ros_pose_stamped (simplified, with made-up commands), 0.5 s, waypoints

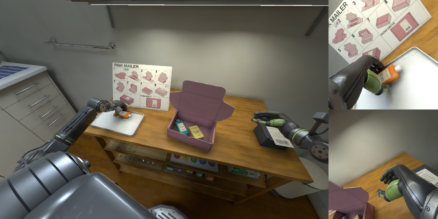R 623 -140 984, 21 88 -43, 97 -24 0, 26, tips 15 26 125, 21 67 125, 4 67 125, -13 68 122, -28 70 109. L 432 559 827, 14 4 -99, -96 -24 -15, 47, tips 16 -13 124, 21 -75 125, 4 -75 126, -12 -74 122, -28 -71 109. Base. Head 30 43. Camera 94 43 1372, 64 37 -68, 50 -86 0
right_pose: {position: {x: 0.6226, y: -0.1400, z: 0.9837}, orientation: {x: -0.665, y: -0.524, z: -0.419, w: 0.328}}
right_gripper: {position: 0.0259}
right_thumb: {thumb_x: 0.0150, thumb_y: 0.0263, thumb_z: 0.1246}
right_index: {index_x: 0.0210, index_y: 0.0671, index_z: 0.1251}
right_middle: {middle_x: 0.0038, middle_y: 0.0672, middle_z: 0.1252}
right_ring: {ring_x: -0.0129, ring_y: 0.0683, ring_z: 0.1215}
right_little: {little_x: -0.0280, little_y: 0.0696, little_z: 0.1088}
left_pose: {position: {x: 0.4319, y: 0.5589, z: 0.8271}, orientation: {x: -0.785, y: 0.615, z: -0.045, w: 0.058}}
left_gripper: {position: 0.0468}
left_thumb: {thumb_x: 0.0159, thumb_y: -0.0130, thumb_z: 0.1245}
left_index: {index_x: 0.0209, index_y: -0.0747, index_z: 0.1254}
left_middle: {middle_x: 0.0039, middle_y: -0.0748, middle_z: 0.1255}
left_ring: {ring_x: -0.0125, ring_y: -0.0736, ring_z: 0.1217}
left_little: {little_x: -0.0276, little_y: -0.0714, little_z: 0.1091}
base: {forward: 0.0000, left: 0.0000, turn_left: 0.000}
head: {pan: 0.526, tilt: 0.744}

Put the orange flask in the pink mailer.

right_pose: {position: {x: 0.6226, y: -0.1402, z: 0.9838}, orientation: {x: -0.663, y: -0.526, z: -0.419, w: 0.328}}
right_gripper: {position: 0.0257}
right_thumb: {thumb_x: 0.0152, thumb_y: 0.0260, thumb_z: 0.1239}
right_index: {index_x: 0.0211, index_y: 0.0674, index_z: 0.1251}
right_middle: {middle_x: 0.0038, middle_y: 0.0676, middle_z: 0.1252}
right_ring: {ring_x: -0.0129, ring_y: 0.0682, ring_z: 0.1216}
right_little: {little_x: -0.0280, little_y: 0.0694, little_z: 0.1088}
left_pose: {position: {x: 0.4322, y: 0.5579, z: 0.8730}, orientation: {x: -0.780, y: 0.621, z: -0.046, w: 0.057}}
left_gripper: {position: 0.0321}
left_thumb: {thumb_x: 0.0155, thumb_y: -0.0286, thumb_z: 0.1226}
left_index: {index_x: 0.0208, index_y: -0.0659, index_z: 0.1242}
left_middle: {middle_x: 0.0040, middle_y: -0.0693, middle_z: 0.1246}
left_ring: {ring_x: -0.0127, ring_y: -0.0718, ring_z: 0.1216}
left_little: {little_x: -0.0275, little_y: -0.0701, little_z: 0.1091}
base: {forward: 0.0001, left: 0.0004, turn_left: 0.001}
head: {pan: 0.524, tilt: 0.745}
